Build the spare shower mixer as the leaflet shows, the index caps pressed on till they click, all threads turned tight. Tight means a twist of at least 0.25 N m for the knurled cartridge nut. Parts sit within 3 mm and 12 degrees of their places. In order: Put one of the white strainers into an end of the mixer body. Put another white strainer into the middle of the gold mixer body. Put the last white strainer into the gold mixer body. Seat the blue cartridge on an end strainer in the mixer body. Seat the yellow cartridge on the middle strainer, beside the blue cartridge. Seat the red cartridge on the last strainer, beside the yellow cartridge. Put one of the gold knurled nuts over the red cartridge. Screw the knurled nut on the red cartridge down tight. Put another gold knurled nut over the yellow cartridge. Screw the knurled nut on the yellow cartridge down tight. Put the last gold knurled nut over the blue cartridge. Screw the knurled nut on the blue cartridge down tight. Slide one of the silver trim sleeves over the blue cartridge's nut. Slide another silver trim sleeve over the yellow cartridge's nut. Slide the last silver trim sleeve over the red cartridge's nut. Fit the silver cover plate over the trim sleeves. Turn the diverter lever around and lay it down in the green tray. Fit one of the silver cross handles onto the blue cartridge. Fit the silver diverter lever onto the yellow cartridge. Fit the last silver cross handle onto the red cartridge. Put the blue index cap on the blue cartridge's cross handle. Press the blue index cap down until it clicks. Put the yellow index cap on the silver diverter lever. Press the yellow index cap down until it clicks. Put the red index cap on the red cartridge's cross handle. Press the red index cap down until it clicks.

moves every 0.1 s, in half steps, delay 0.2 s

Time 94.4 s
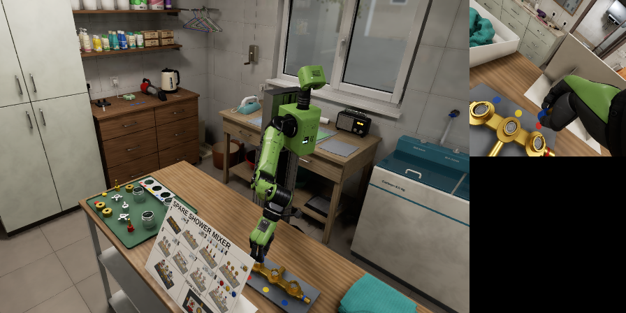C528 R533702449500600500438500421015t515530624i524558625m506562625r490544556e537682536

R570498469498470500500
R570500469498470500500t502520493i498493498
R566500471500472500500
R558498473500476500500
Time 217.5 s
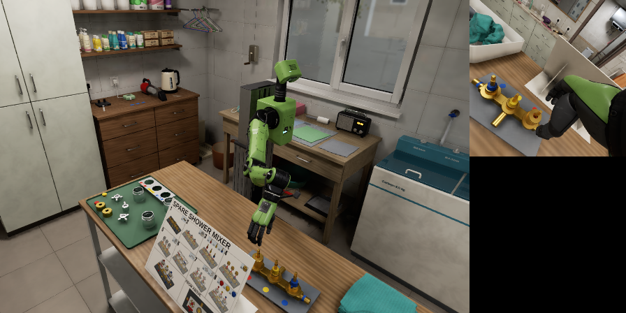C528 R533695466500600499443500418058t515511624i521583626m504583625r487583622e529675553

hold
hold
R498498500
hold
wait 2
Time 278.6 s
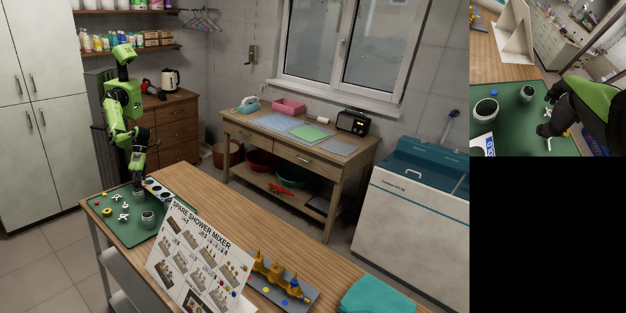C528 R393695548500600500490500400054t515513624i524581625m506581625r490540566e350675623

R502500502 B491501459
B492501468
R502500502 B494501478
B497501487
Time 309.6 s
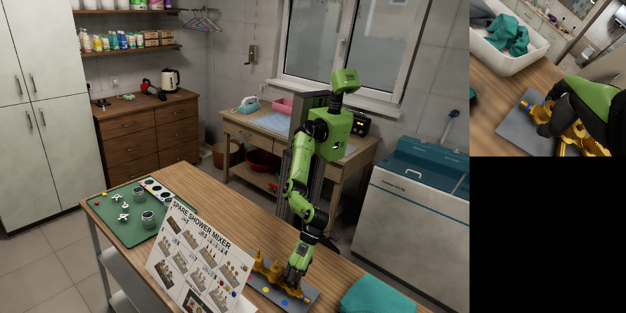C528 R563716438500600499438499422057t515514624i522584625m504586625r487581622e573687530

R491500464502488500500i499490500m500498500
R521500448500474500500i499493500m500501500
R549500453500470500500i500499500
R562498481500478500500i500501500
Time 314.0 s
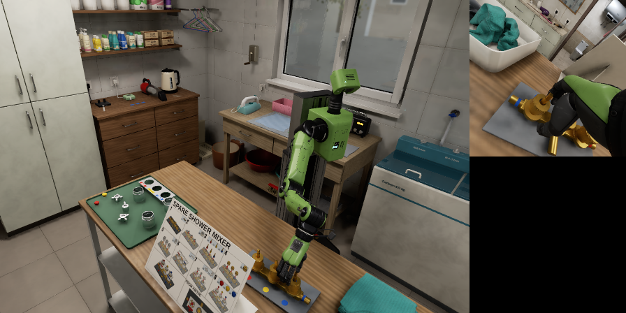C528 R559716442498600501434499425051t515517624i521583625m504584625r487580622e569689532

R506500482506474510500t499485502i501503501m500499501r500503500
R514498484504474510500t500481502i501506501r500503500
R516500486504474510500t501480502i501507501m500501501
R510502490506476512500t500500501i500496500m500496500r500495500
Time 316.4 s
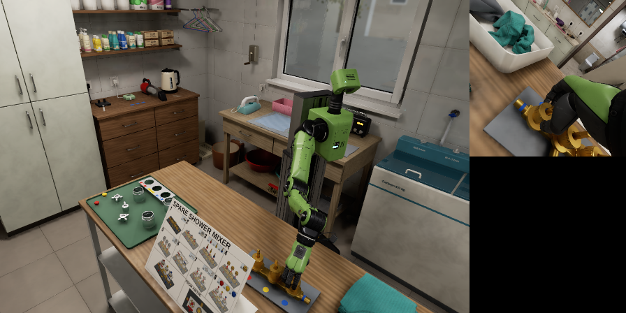C528 R561717436496600502445500416034t511522624i522571626m504571625r487565622e573685528

R496500504490526488500
R496500504490526488500
R498500504488524488500
R498500504488524490500t513532490i497480494
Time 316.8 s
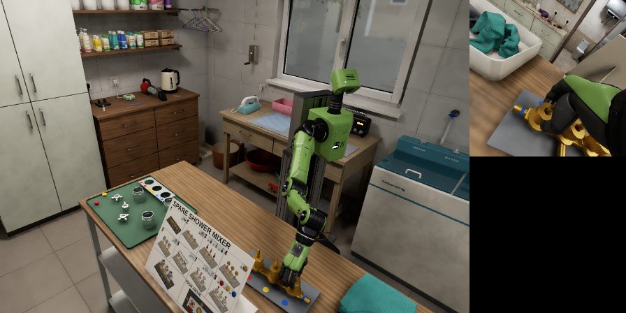C528 R561717436505600495431500428034t511522624i523571626m504571625r487565622e572686529

R498500506488522490500
R498500506488520490500
R498500504492514494500t514531490
hold
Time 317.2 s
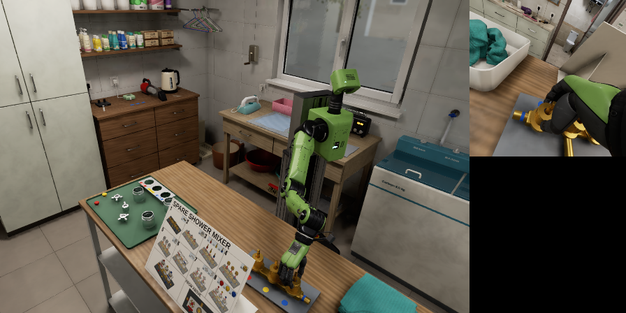C528 R561717436511598485420500440034t511522624i522571626m504571624r487565622e570688531

Rt515532489
hold
Rt512524493i498484496m500493498
Rt504508499i499494499m500497500
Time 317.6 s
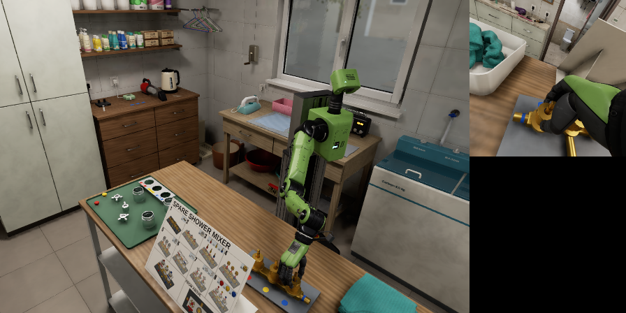C528 R561717436512598483418500442034t512522624i522571626m504571624r487565622e570689531

Rt499499500i500501500m500501500r500501500
Rt499498500i500502500m500502500r500503500
R498500502502500500500t500497500i500503500m500503500r500504500
R498500502508490504500t500496500i500504500m500504500r500505500
R500500500512480510500t502492499i499507499m500507500r500511500
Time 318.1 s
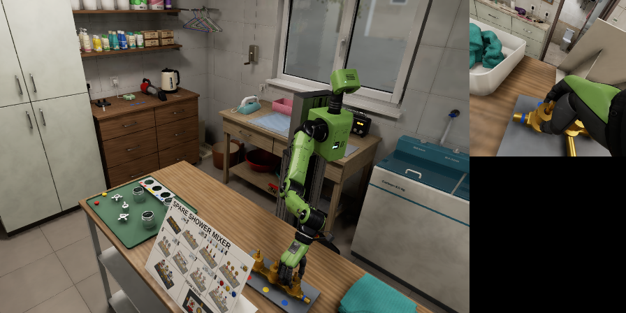C528 R561717436512598483418500443038t511520624i522573626m504573625r487566622e570689531

R502498498514472512500t503494500i499505499m500504500r500511500
R502498496514470514500t503497500
R502498498512474512500
R502500498508480510500t501501500i500499500
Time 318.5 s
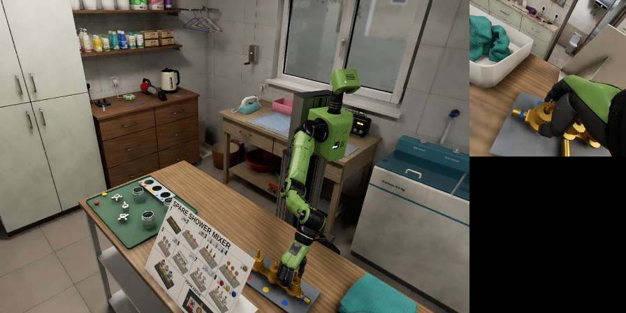C528 R560717437507599492426500433051t512514624i521579625m504579625r487576622e571687530

R502500498506484508500t501501500
R502500498506484508500
R502498500506484508500
R502498500506484508500
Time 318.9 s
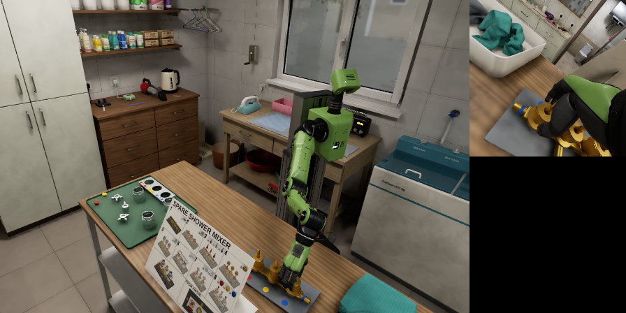C528 R560717436500600500438500421051t514514624i521579625m504579625r487580622e572685529

R502500500506484508500
R502500500506482510500
R502500500504482510500
R502500498504484508500
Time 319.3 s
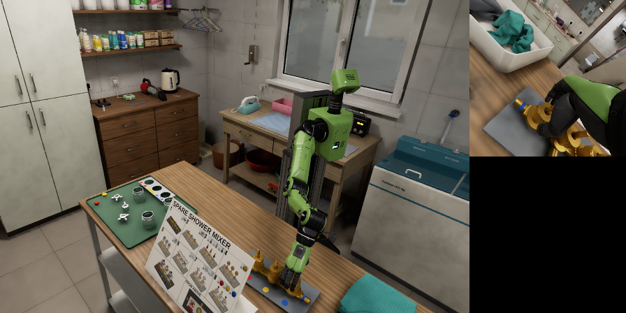C528 R560717437494600504448500415050t515514624i521579625m504579625r487580622e573684528

R502500498504484508500
R504500500504482510500t500504500i500496500m500497500r500496500
R504502502506476514500t500505500i500495500m500496500r500495500
R504500500506474516500i500495500r500495500
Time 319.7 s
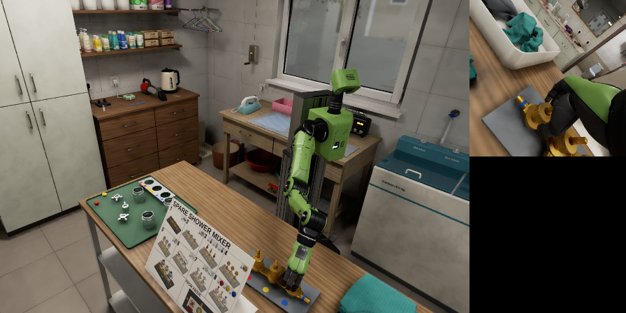C528 R560717436486599506459500409050t515514624i521579625m504579625r487580622e573684528

R504498500502482510500t500504500i500495500m500496500r500495500
R502498500t500504500i500496500m500496500r500495500
Ri500501500r500495500
R500500500500500500500t500499500i500501500m500496501r500495500
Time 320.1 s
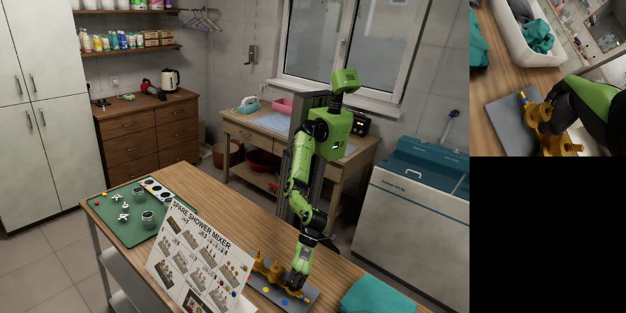C528 R561717436475597506475500403041t515519624i521574625m504575625r487574622e573686529

Rm500496501r500495500
R500500500500502498500t501505500i500497500m501500500r500499500
R498500500498510494500t501514498i500492499m500498499
R498500500496518488500t501516497i500491498m500498498
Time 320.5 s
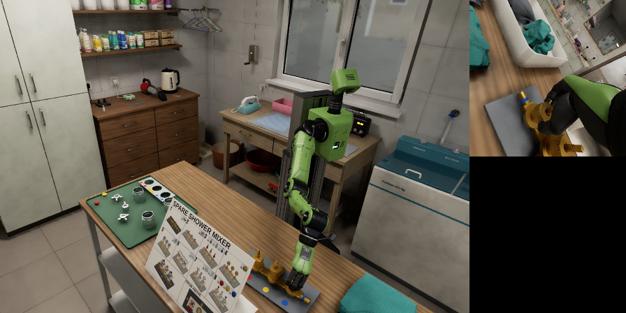C528 R561717436475597506475500403040t515518624i521574625m504572626r487568622e573686529

R498500500496524486500t502517496i499491498m500495498
R496500500494524486500t503520495i499489497m500495498
R496500500494526486500t505522494i499488497m500494498
R496498502494526486500t506526493i499487497m500494498
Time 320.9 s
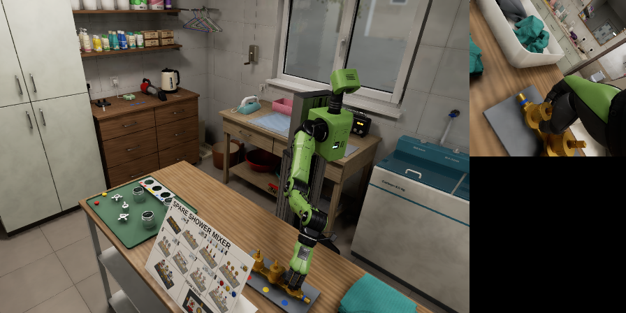C528 R561717436483598507464500407036t513521624i522572625m504572625r487568622e573685528

R496498502492526486500t508528491i499485496m500493498
R494498504490526486500t509529491i498484496m500492498
R494498504490528488500t512530491
R494500504490526488500t513529491
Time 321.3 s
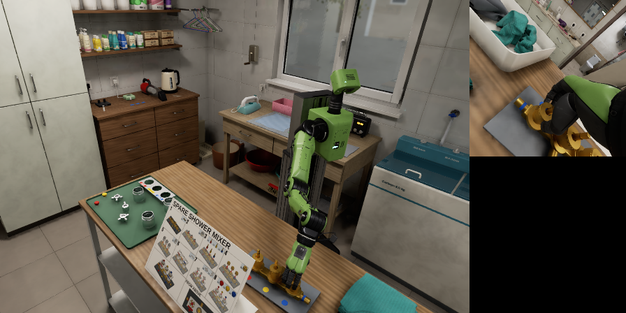C528 R561717436494600504447500415034t509522624i522571625m504571624r487568622e573684528

R494500506490526488500
R494500506490526488500t516529491
R494500506490526488500
R494500506488526488500t518529491
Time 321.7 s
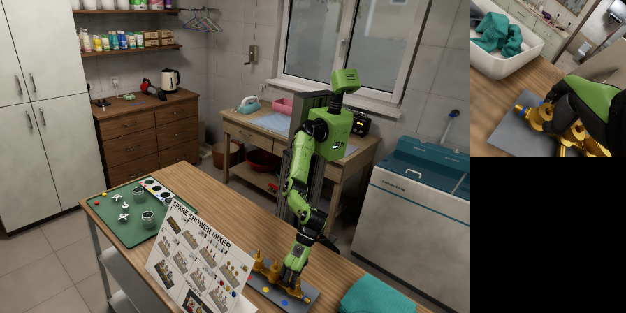C528 R561717436503600496433499426034t507523623i523571625m504572625r487568622e572686529

R496500504488524490500
R498500504488522490500t519529490i498483495
hold
hold
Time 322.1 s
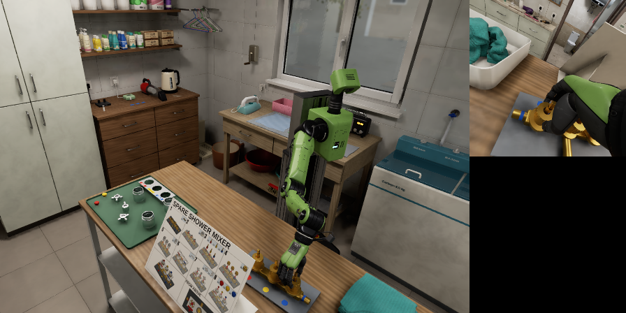C528 R560717437510599487421500439033t507523623i522571625m503570624r487568622e570688531

Rt521529490i497483495
hold
R500500498500500500500
Rt521530490
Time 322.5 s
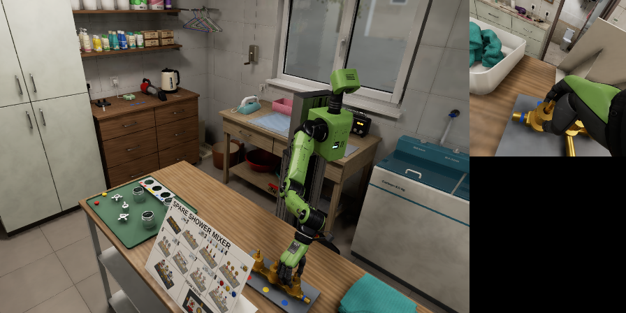C528 R560717437512598483418500442033t508524623i523572625m503571624r487568622e570689531

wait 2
Rt517527492i498485496m500495499
Rt508511499i499494499m500498500
Rt500499500i500501500m500501500
R500502500t500498500i500502500m500502500r500502500
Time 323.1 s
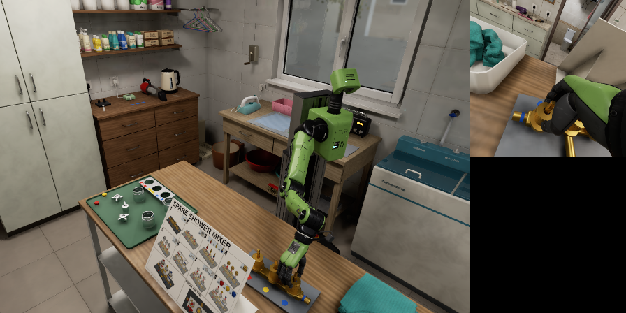C528 R560717437511598484419500442034t509523623i521572625m503571625r487568622e570688531

Rt501498500i500503500m500503500r500504500
Rt502497500i500504500m500504500r500505500
Rt504489500i500510500m500510500r500512500
Rt505489500m501509500r500512500
